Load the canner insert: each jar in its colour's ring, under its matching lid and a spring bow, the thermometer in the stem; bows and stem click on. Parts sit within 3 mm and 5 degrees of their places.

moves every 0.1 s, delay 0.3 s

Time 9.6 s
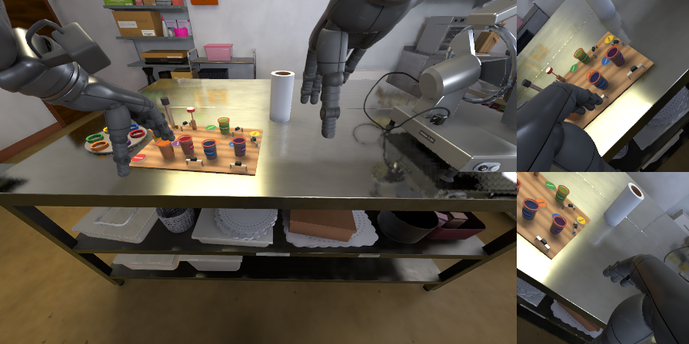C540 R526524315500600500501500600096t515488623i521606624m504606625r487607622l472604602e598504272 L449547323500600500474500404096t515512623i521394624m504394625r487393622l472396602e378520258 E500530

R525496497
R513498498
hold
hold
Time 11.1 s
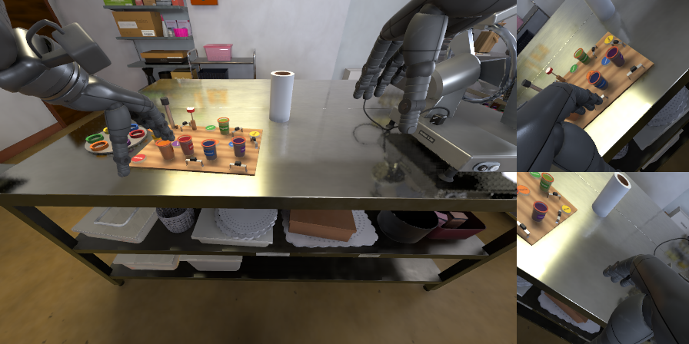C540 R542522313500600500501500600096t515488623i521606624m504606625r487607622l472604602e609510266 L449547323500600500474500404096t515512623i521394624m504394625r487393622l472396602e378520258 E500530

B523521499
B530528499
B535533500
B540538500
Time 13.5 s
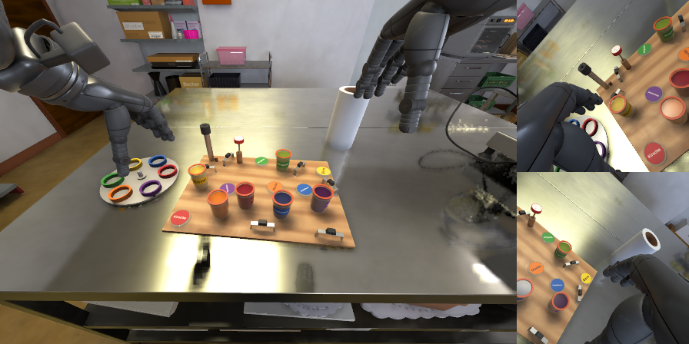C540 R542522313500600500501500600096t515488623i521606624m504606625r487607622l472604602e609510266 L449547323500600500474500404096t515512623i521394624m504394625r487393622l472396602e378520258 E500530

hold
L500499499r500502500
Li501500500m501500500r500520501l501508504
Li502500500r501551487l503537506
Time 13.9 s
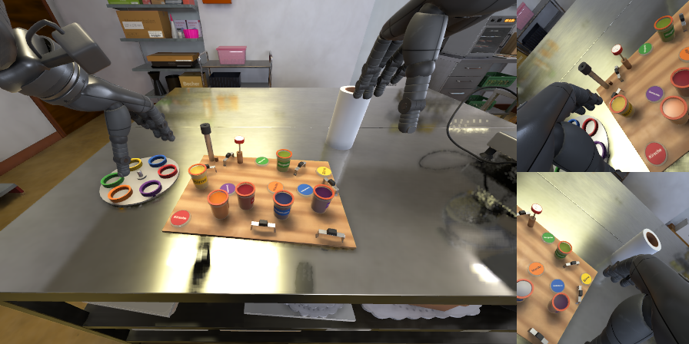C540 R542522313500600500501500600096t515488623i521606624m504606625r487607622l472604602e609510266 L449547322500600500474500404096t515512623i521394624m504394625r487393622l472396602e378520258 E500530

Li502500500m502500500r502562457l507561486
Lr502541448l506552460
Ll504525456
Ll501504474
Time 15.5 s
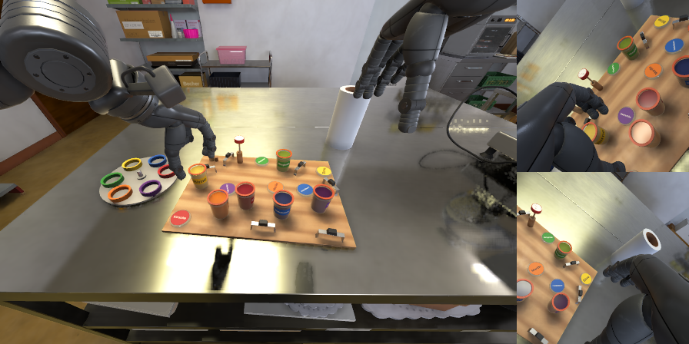C540 R542522313500600500501500600096t515488623i521606624m504606625r487607622l472604602e609510266 L474556324499600499452499412063t515492625i524415626m506413625r490460567l478460560e392516273 E500530

L551518502500513499500m500498500r500500501
L550518502500513499500e537506526
L548519502501513499500e536507523
L543520502501512499500e535510521
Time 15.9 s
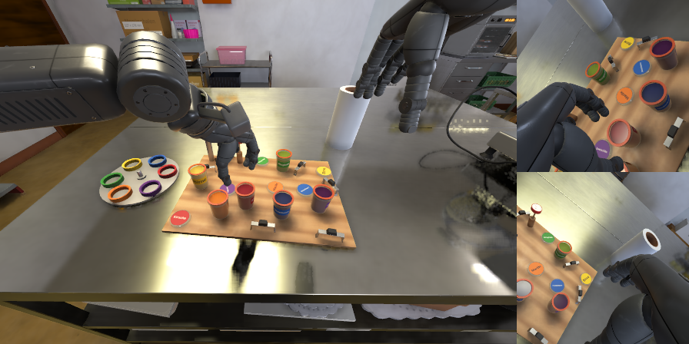C540 R542522313500600500501500600096t515488623i521606624m504606625r487607622l472604602e609510266 L495564325499600499437499423058t515490625i524416625m507416625r490459566l479460560e406517285 E500530

R499499499 L529521501500508500500
L514519500500504500500
L503512499
hold
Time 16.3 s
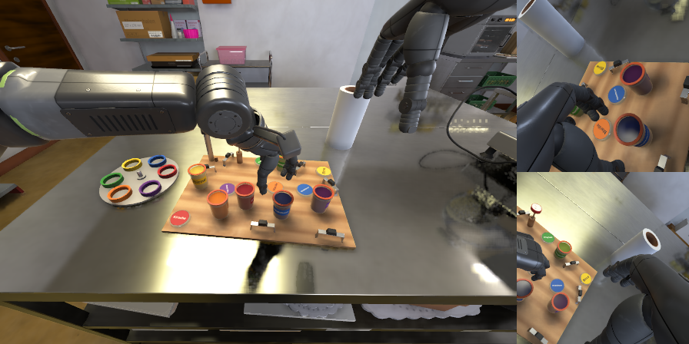C540 R542522313500600500501500600096t515488623i521606624m504606625r487607622l472604602e609510266 L514572326499600499424499435060t515491625i524416625m506415625r490460566l479460560e419520294 E500530

hold
hold
hold
hold
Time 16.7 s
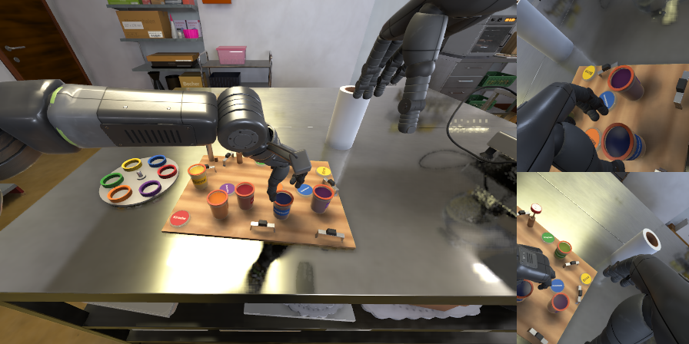C540 R542522313500600500501500600096t515488623i521606624m504606625r487607622l472604602e609510266 L516577326499600499423499436060t515491625i524416625m506415625r490460566l479460560e420522295 E500530

hold
L498499499
hold
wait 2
L499504499
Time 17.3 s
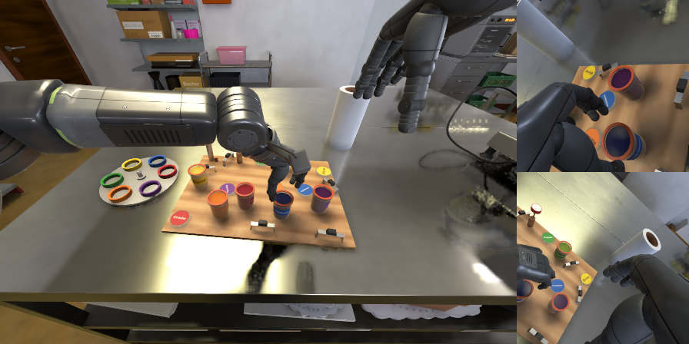C540 R542522313500600500501500600096t515488623i521606624m504606625r487607622l472604602e609510266 L516577326499600499423499436060t515491625i524416625m506415625r490460566l479460560e420522295 E500530

L499510499
L499515499
L499516499
L500515499
L500513498
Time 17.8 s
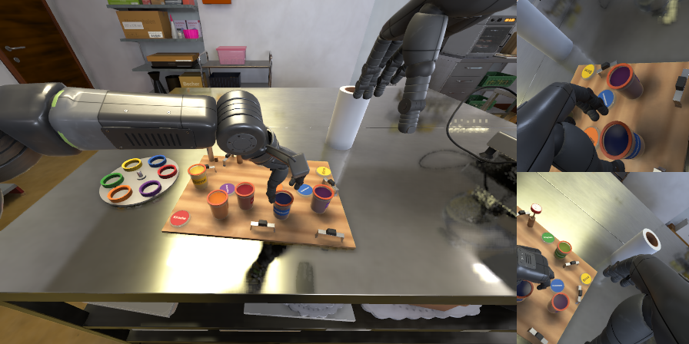C540 R542522313500600500501500600096t515488623i521606624m504606625r487607622l472604602e609510266 L516579326499600499423499436060t515491625i524416625m506415625r490460566l479460560e420523295 E500530

Le501502501
L499502499
hold
hold
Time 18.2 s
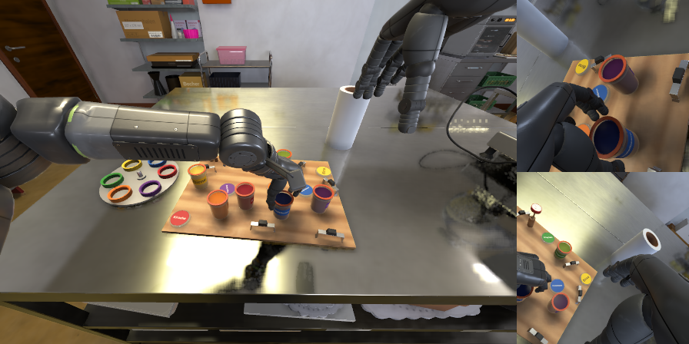C540 R542522313500600500501500600096t515488623i521606624m504606625r487607622l472604602e609510266 L516586326499600499423499436060t515491625i524416625m506415625r490460566l479460560e420526296 E500530

hold
Lt500494500i500506500m500505500
Lt500488500i500511500m500511500
Li500511500m500512500
Lt500495499i500502500m500502500r500500499
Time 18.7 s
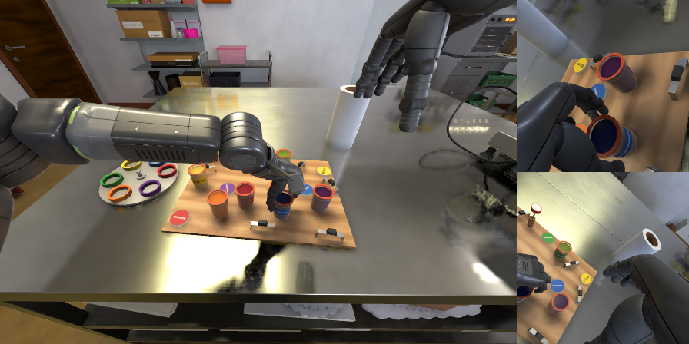C540 R542521313500600500501500600096t515488623i521606624m504606625r487607622l472604602e609510266 L516586326499600499423499436058t515490625i524417625m506416625r490460566l479460560e420525296 E500530

Lt501488498i499503499m500503499r500500497l500500498
Lt501479496i499507499m500506498
L499493499i499509498m500509497r500500497l500500497
L499482499t501480496i499512498m500512497r500500497
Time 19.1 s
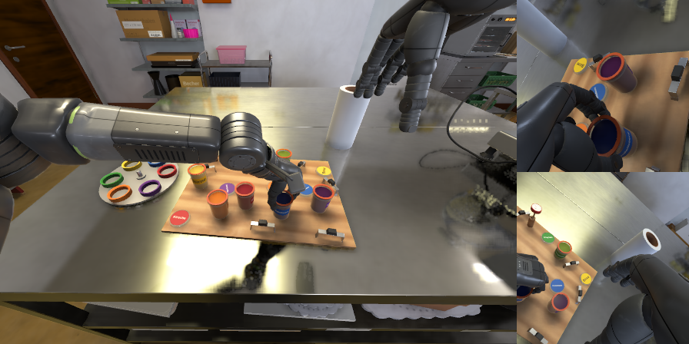C540 R542521313500600500501500600096t515488623i521606624m504606625r487607622l472604602e609510266 L516586326499600499423499436045t515483624i524423625m506422625r490460565l479460559e420525296 E500530

L499467499t501480496i499513498r500500497l501499498
L499454499i499512498r500500497l501499498e500480491
L493448502500498499500r500500497l500499498e497479489
L484449508500496500500e491483488
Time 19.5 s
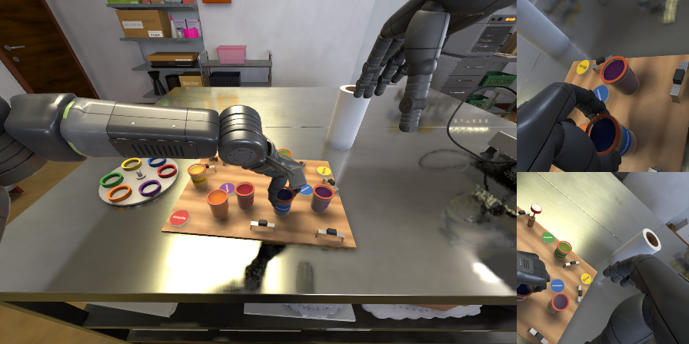C540 R542521313500600500501500600096t515488623i521606624m504606625r487607622l472604602e609510266 L516580326499600499423499436042t515481624i524425625m506424625r490460562l479460556e420523295 E500530

L470461515500494500500r500499497l500500498e482491488
L459477521500491500500e475498488
L451489525500489500500t502479495l500499498e472503488
L449496526500488500500e473506489
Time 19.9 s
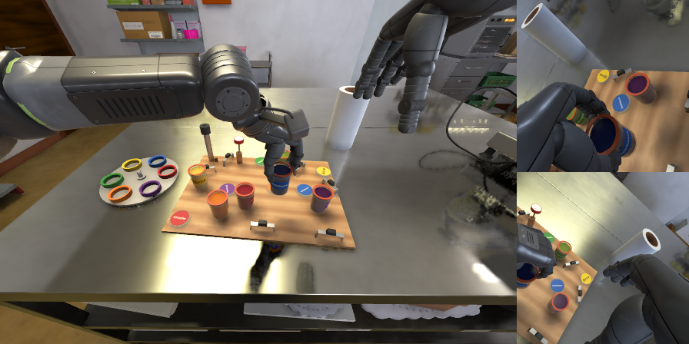C540 R542522313500600500501500600096t515488623i521606624m504606625r487607622l472604602e608510266 L510561330500600500426499433042t515481624i524425625m506424625r490460558l478459554e416516291 E500530

L449498526500488500500r500499499l500499498e474507489
L450498526500488500500e477506489
L450499525500489500500
L450499526500489501500r499499499
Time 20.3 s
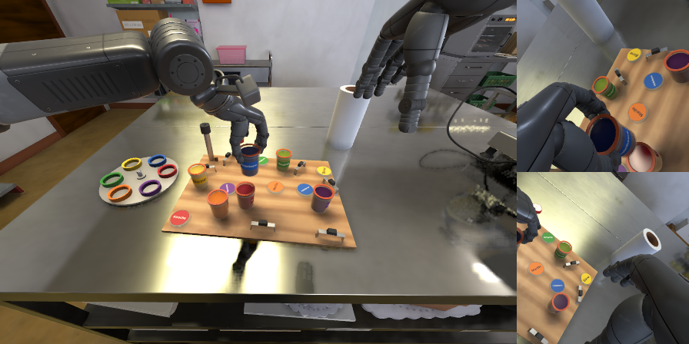C540 R542522313500600500501500600096t515488623i521606624m504606625r487607622l472604602e609510266 L490559340500600499438500422041t515481624i524425625m506424625r490459557l478458551e405518286 E500530

L450498526500488501500
L450499526500488500500
L450501526501488500500e487506492
L451504525500489500500e491505495
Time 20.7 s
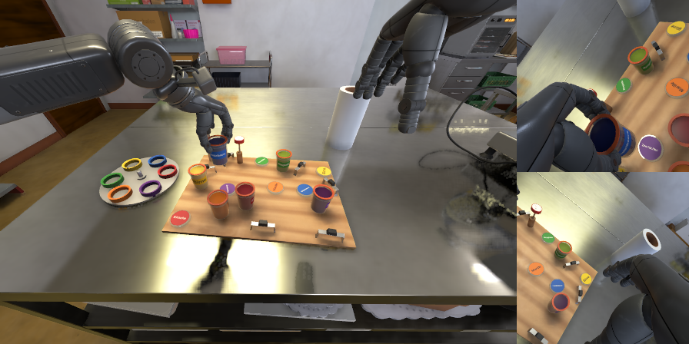C540 R542522313500600500501500600096t515488623i521606624m504606625r487607622l472604602e609510266 L470559352500600499452499413041t515481624i524425625m506424625r490458556l478458550e397522282 E500530

L452507525500489501500
L453512525500489501500
L453517524501489500500
L454519524501489500500
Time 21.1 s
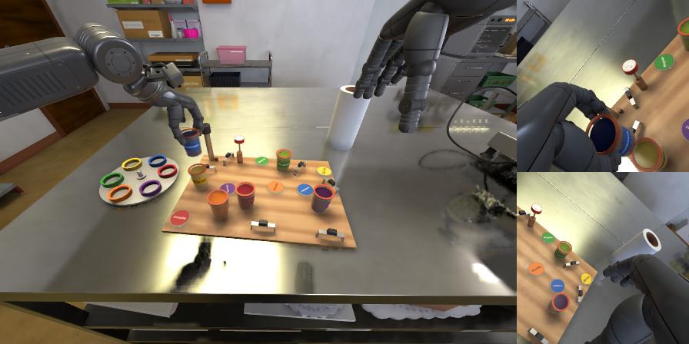C540 R542522313500600500501500600096t515488623i521606624m504606625r487607622l472604602e609510266 L450561363500600498466499406041t515481624i524425625m506424625r490457556l478458550e392525280 E500530

L454520524500489501500e498511502
L455520523500489501500e501509505
L456520523500490500500e503510506
L457520523501490500500
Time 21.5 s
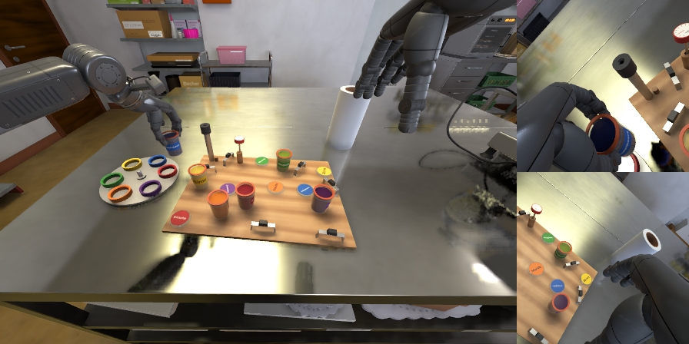C540 R542522313500600500501500600096t515488623i521606624m504606625r487607622l472604602e609510266 L430569373500600498482499402041t515481624i524425625m506424625r490457556l478458550e390530280 E500530

L462518520501491501500
L472513514500493501500
L483506508500496500500
L494501503501498500500
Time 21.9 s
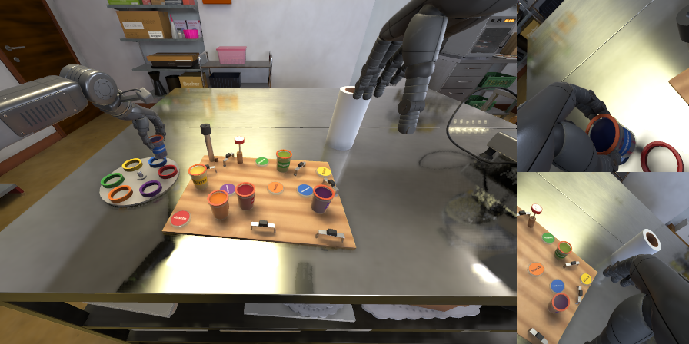C540 R542522313500600500501500600096t515488623i521606624m504606625r487607622l472604602e609510266 L413578383501600498495499400041t515481624i524425625m506424625r490457556l478458550e392535283 E500530

hold
hold
hold
hold
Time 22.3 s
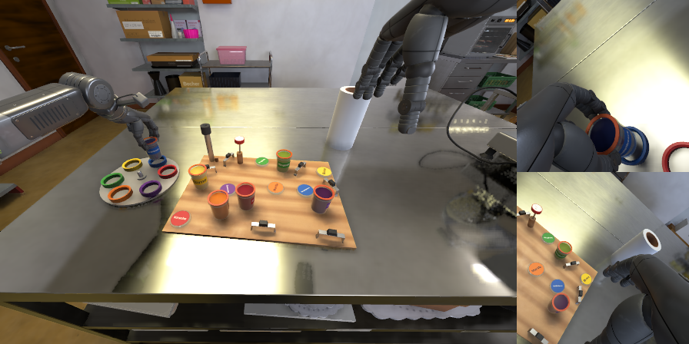C540 R542522313500600500501500600096t515488623i521606624m504606625r487607622l472604602e609510266 L408580385501600499499499400041t515481624i524425625m506424625r490457556l478458550e393537284 E500530

hold
hold
L502497498
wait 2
L501498499
hold
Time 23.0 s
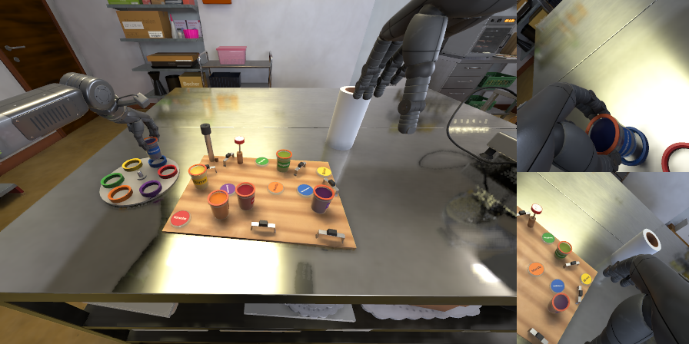C540 R542522313500600500501500600096t515488623i521606624m504606625r487607622l472604602e609510266 L409580385501600499499499400041t515481624i524425625m506424625r490457556l478458550e392537284 E500530

hold
L500500498501500501500
L500502496
L500506496501500501500
L501509498501500501500
L501512499t503480495r500499500
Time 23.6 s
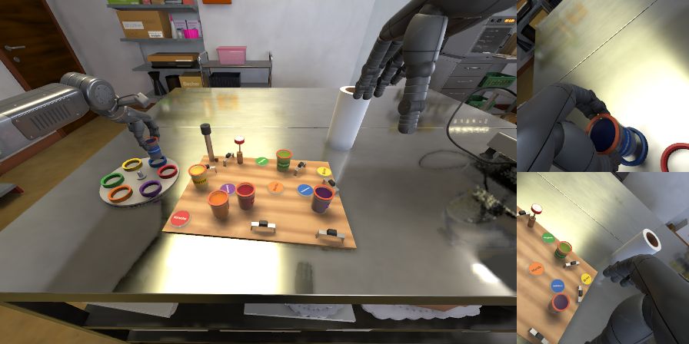C540 R542522313500600500501500600096t515488623i521606624m504606625r487607622l472604602e609510266 L409581385500600500499500400041t515481624i524425625m506424625r490457556l478458550e392537284 E500530

L501511499
L500506499
hold
hold
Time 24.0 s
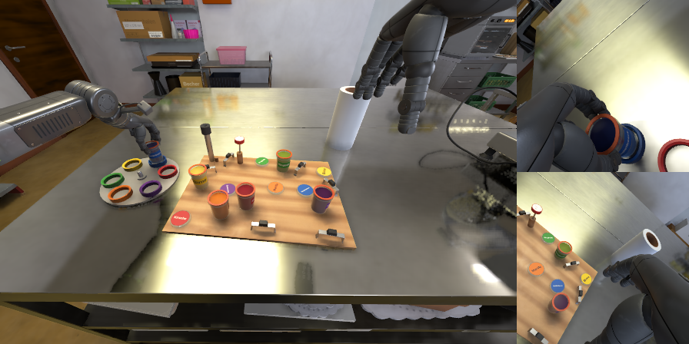C540 R542522313500600500501500600096t515488623i521606624m504606625r487607622l472604602e609510266 L409585385499600500499500400041t516481624i524425625m506424625r490457556l478458550e391539283 E500530

hold
L501499499t500490499i499506500m500505499
Lt499500500i500501500m500501500
Lt500501500i500499500m500499500
Lt500501500i500498500m500498500
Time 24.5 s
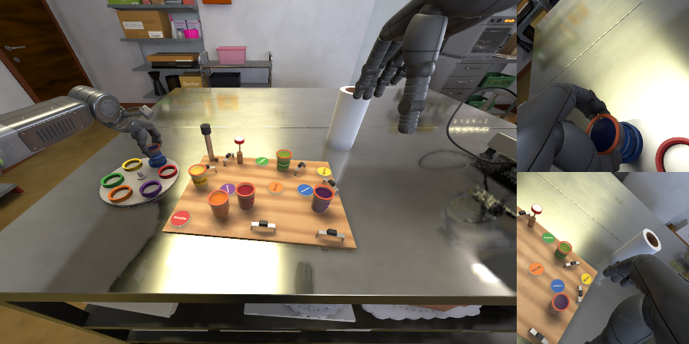C540 R542522313500600500501500600096t515488623i521606624m504606625r487607622l472604602e609510266 L409587385499600500499500400041t517481624i524425625m506424625r490457556l478458550e391539283 E500530

L500498499t501501500i500498500m500498500
Lt500502500i500497500m500497500
L501497499t500507500i500493500m500493500r500502504l500502503
L501495499t499507500m500495500r500501503l500501503
L501489498t499505500r500502507l501502505
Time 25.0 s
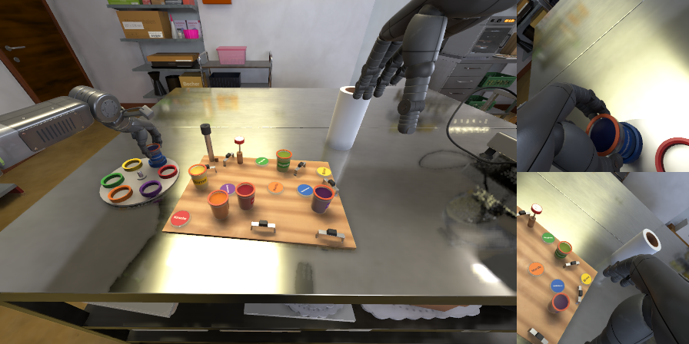C540 R542522313500600500501500600096t515488623i521606624m504606625r487607622l472604602e609510266 L409587385499600500499500400047t516484624i524422625m506421625r490457556l478458550e391539284 E500530

L501481498m500499500r500500504l501501503
L508474494500501500500r500500504l501502503e502487498
L518471488500502500500r500500502l501501503e500483495
L532481479500503500500r500500502e495486492
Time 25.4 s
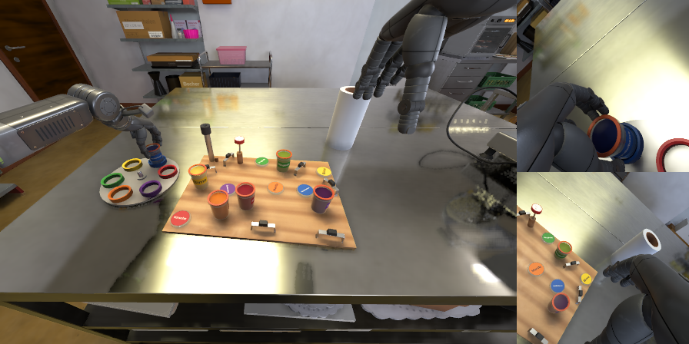C540 R542522313500600500501500600096t515488623i521606624m504606625r487607622l472604602e609510266 L409584385499600500499500400060t516491624i524416625m506416625r490459561l478460555e391538283 E500530

L542492472500504500500r500500502e493492491
L548499469499505500500l500500501e494492490
L549500469499505499500r500501501l500500501
L549500469499505499500r500501501
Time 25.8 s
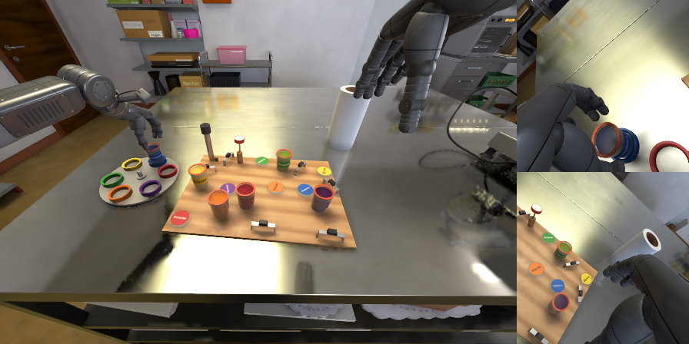C540 R542522313500600500501500600096t515488623i521606624m504606625r487607622l472604602e609510266 L418575379499600501496500400060t515491624i524416625m506416625r490459564l479461558e389532280 E500530

L549500468500506499500
L548499469500506499500e504491500
L545500471499505500500
L537500476499504500500
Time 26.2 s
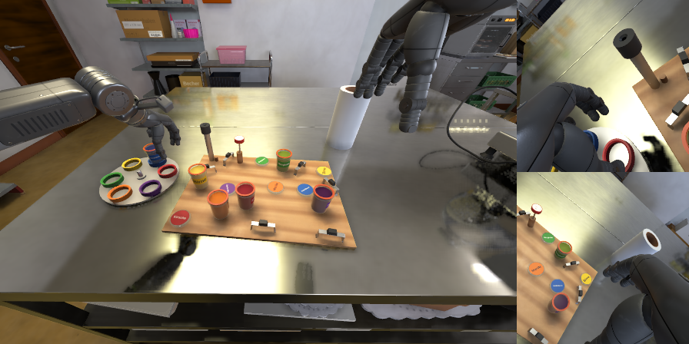C540 R542521313500600500501500600096t515488623i521606624m504606625r487607622l472604602e609510266 L437576366500600500489500401060t515491624i524416625m506416625r490460566l479461559e388530278 E500530

L526500483
L513499491500501499500
hold
hold
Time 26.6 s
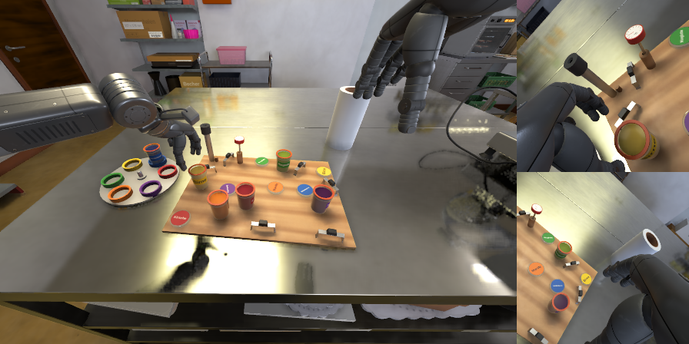C540 R542522313500600500501500600096t515488623i521606624m504606625r487607622l472604602e609510266 L454576356500600500483500401060t515491624i524416625m506416625r490460566l479461559e390527279 E500530

hold
L500499499
hold
hold
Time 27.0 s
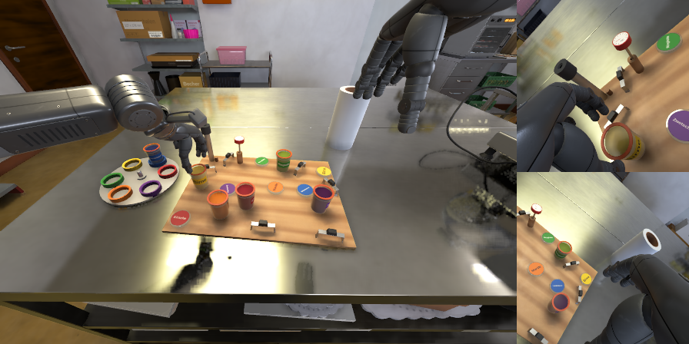C540 R542522313500600500501500600096t515488623i521606624m504606625r487607622l472604602e609510266 L456576354500600500482500402060t515491624i524416625m506416625r490460566l479461559e391527279 E500530

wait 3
Ri501500500r500492501l500499501
Ri502500500m501500500r500462496l502480507
Rm502500500r502438471l505448498
Ri502500500m502500500r502448450l507438471
Rr503475452l505460452
hold
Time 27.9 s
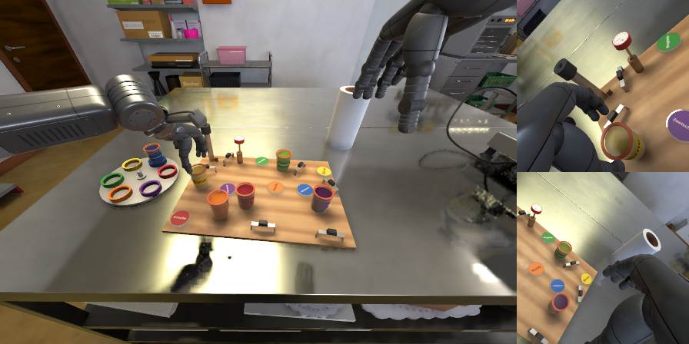C540 R542522313500600500501500600096t515488623i523605624m505606625r487579621l473591608e609510266 L456576354500600500482500402060t515491624i524416625m506416625r490460566l479461559e390527279 E500530

Rl500501483
Rl500501497
R500505501t500505501i500492501m500494500r500500499l500500498
R500515504500502500500t500511501i500486501m500489500
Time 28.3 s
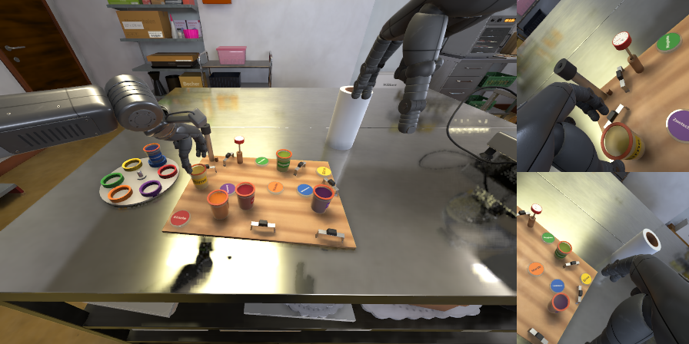C540 R542522313500600500501500600096t515488623i524605624m506606625r490540568l478538563e609510266 L456576354500600500482500402060t515491624i524416625m506416625r490460566l479461559e390527279 E500530

R500529510500503500500t500511501i500486500m500488500
R500541515500504500500t500513500i500489500m500488500
R500550518500505500500t500511500i500495500m500489500
R500553519500506500500t500506500i500496500m500495500e504519510
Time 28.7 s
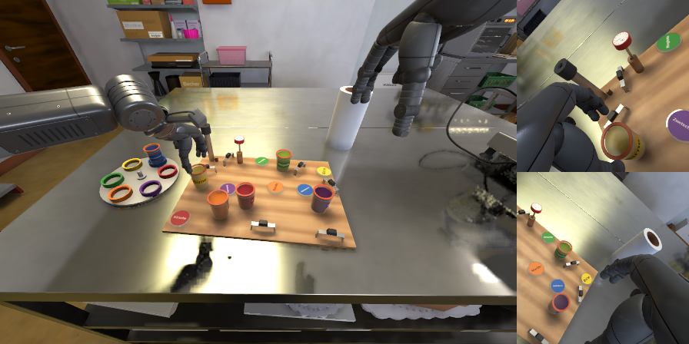C540 R542526315500600500502500600085t515496624i524594626m506598625r490540566l478539560e610512267 L456576354500600500482500402060t515491624i524416625m506416625r490460566l479461559e391527279 E500530

R500554518500506500500t500501500i500499500m500499500e503520511 L500499499
R499553518501505500500t500509500i500495500m500497500r500501499l501501499e502519511
R499553518501505500500t500502500i500499500m500498500l501500500
R500552517500505500500t500508500i500496500m500495500l500500499
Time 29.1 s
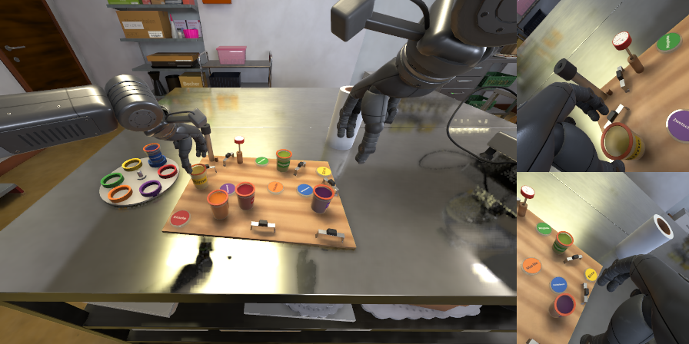C540 R542549323500600500511500599065t515507624i524586625m506587625r490540566l478539560e612520271 L456576354500600500482500402060t515491624i524416625m506416625r490460566l479461559e390527279 E500530

R500547513500504500500t500497500i500501500m500499500l500500501
R500535508r500500501
R500521502501501500500t500496500i500502500
R500508499
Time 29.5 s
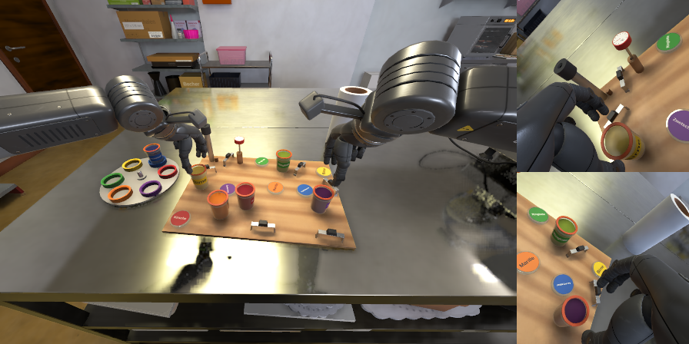C540 R542569330500600500516500599055t515513624i524583625m506584625r490541565l479539559e612529277 L456577354500600500482500402060t515491624i524416625m506416625r490460566l479461559e390527279 E500530

R500501499
Rl500500499
hold
hold
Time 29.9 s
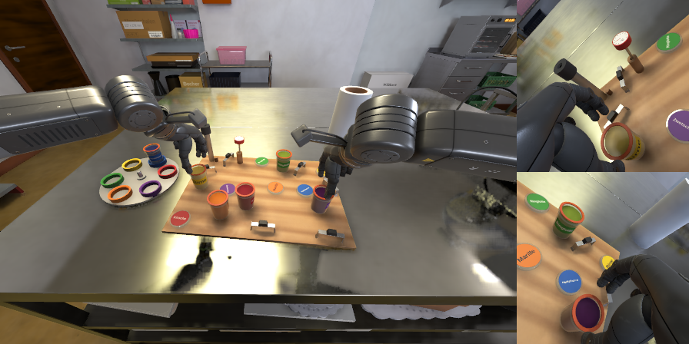C540 R542577331500600500518500598060t515509624i524584625m506584625r490541566l479539560e612531278 L456577354500600500482500402060t515491624i524416625m506416625r490460566l479461559e390527279 E500530

hold
R500504499 L500505499
R500511499 L499511499
R500516499 L499515499
R500516499 L500516499
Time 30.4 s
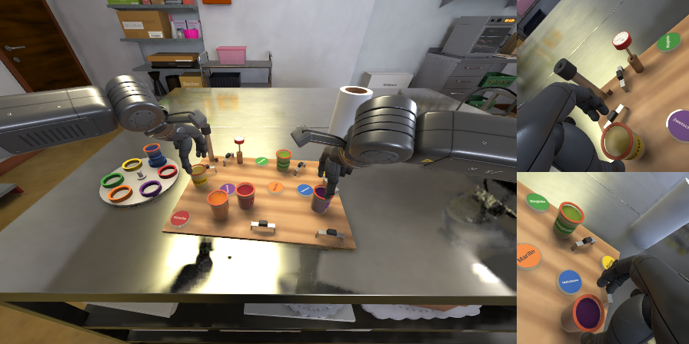C540 R542577332500600500518500598060t515509624i524584625m506584625r490541566l479539559e612532278 L456577355500600500482500402060t515491624i524416625m506416625r490460566l479461559e390527279 E500530

R500514499 L500515499
R500512499 L500513499
R500507499 L500507499
hold
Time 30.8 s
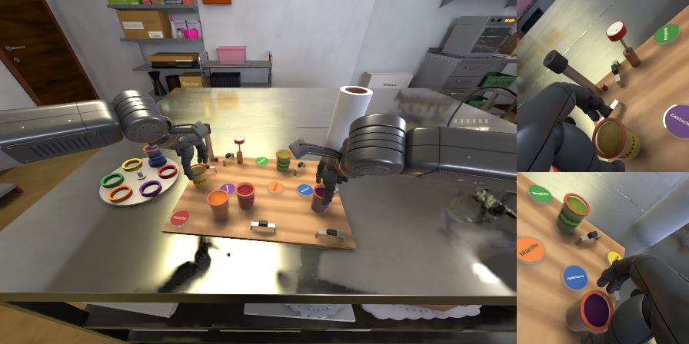C540 R542584332500600500518500598060t515509624i524584625m506584625r490541566l479539559e612535279 L456584354500600500482500402060t515491624i524416625m506416625r490460566l479461559e390530280 E500530

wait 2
Rt500506500i500494500m500494500 Lt500494500i500506500m500505500
Rt500511500i500489500m500489500 Lt500488500i500511500m500511500
Rt500512500i500489500m500489500 Lt500497500i500504500m500505500
Rt500505499i500498499m500498499r500500499 Lt500494500i499502500m500502500r500500499
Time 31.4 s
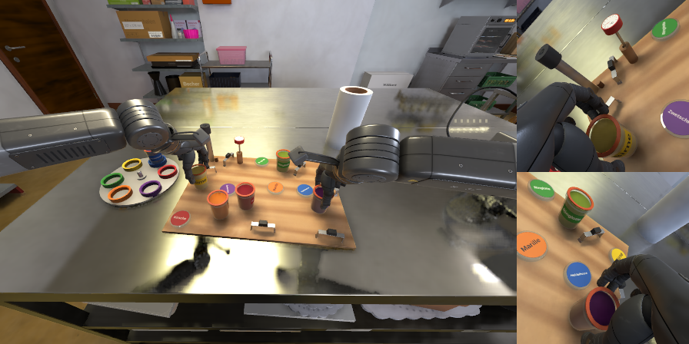C540 R542586332500600500518500598060t515509624i524584625m506584625r490541566l479539559e612536279 L456586354500600500482500402060t515491624i524416625m506416625r490460566l479461559e390531280 E500530

Rt501512498i499497499m500497498r500500497l500500498 Lt501486498i499505499m500504499r500500497l500499498
Rt501520496i499493499m500493497l501500497 Lt501478496i499510498m500509497l501500497
R500494499i499491499m500491498r500500497 L500493499t501481496r500500497l501499497
R500485499t501520496i499488498m500488497r500500497l501501497e499491498 L500483499t501480496i499512498m500512497r500500497l501499497e501491497
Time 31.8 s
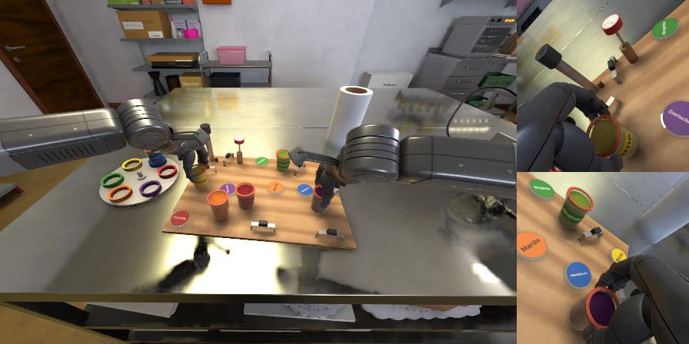C540 R542586332500600500518500598046t515516624i524577625m506577625r490541566l479539559e612536279 L456586354500600500482500402047t515484624i524422625m506422625r490460566l479461559e390531280 E500530

R496474501500499500500i499488498m500487497e496485499 L498468500500501500500r500500497e503485496
R489464503500497500500r500500497l500500498 L494455502500503500500r500500497l500500498
R482459507500495500500m500489497r500500497l500500498 L490448504500504500500m500510498r500499497l500500498
R476458510500493500500 L487447505500505500500
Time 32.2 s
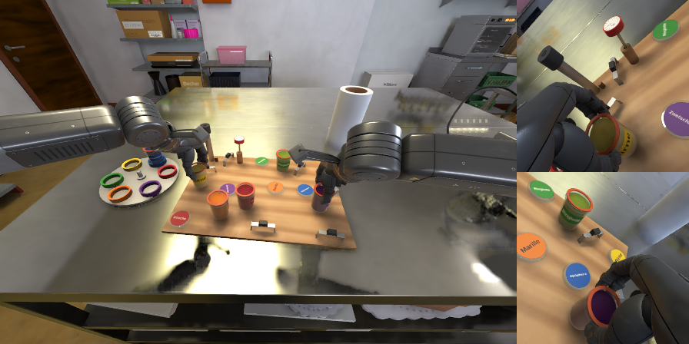C540 R542583331500600500518500598042t515519624i524575625m506576625r490540562l479540555e612533278 L455582354500600500482500402042t515481624i524424625m506424625r490460561l479460555e390528279 E500530

R473460512500492500500r500501497l500501498 L488453505500505500500r500499497l500499498
R474462511500492500500 L491464503500504500500
R478467509500493501500 L495477501e503492498
R484475507501495501500r499501499l500501499 Lr500499499l500499499
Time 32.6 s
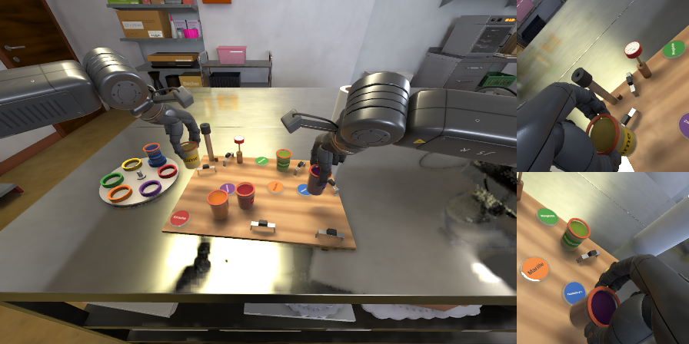C540 R534567335500600500510500600041t515519624i524575625m506576625r491540559l479540553e604525282 L451562356500600499476499403042t515481624i524424625m506424625r490459558l479460553e390523277 E500530

R491484504501497500500
R497493501 L501498499
Rr500501499
hold
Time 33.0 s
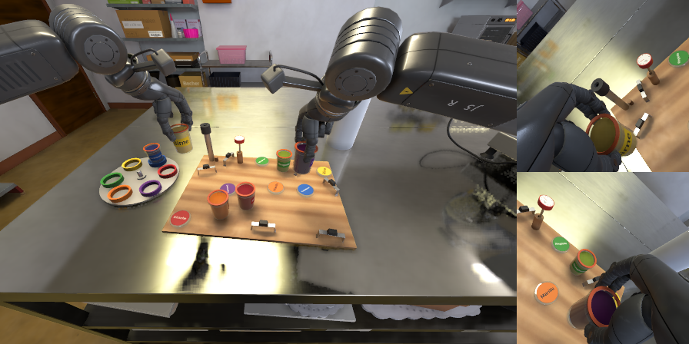C540 R526556339500600500501500600041t515519624i524575625m506576625r490542557l478541551e598521284 L449555357500600499474499403042t515481624i524424625m506424625r490458556l478459551e391521276 E500530

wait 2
R500498499
B500505500
B500515500
B500526500
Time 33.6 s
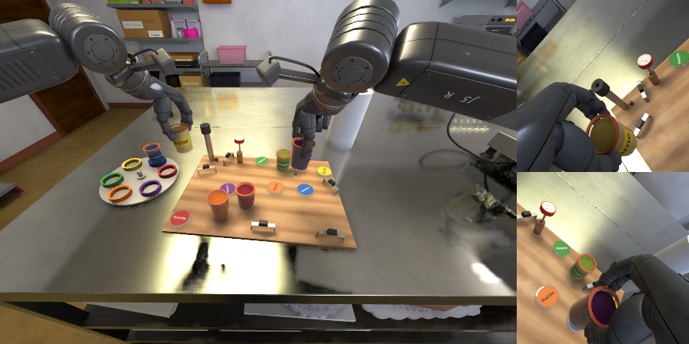C540 R525555339500600500501500600041t515519624i524575625m506576625r490543556l478542551e598521284 L449555357500600499474499403042t515481624i524424625m506424625r490458556l478458551e391521276 E500530

B499536500
B499544500
B499551500
B500556500
